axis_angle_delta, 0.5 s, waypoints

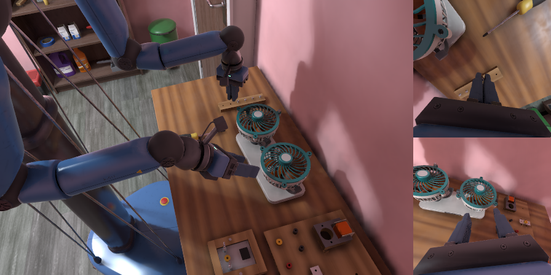R 428 -175 184, 78 9 -62, 39 -84 37, 51. L 454 184 96, 0 0 -100, -80 59 0, 7. Base. Camera 336 -557 768, 1 64 -76, 99 -11 -8

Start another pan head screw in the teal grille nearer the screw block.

right position: 0.0 0.0 0.0; rotation: 0.76 0.65 -0.08 0.1
left position: 0.2 -6.2 6.6; rotation: 0.00 0.00 1.00 59.2; gripper: 0.0
base: 0.0 0.0 0.0
